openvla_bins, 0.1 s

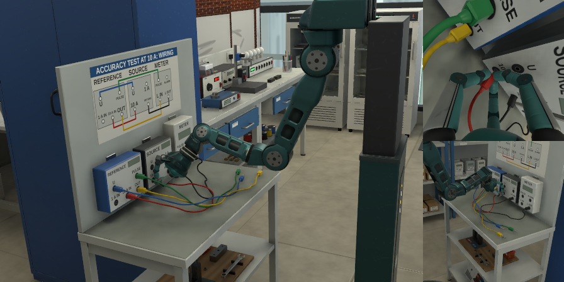R -190 135 1781, -65 49 58, 16 -66 74, 10, tips 0 -15 152, 8 5 149, -13 8 151. Base. Camera 1535, -5 -95 -30

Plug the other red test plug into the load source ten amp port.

128 128 128 129 126 129 21 128 128 128 129 128 128 128 129 128 128 128 128
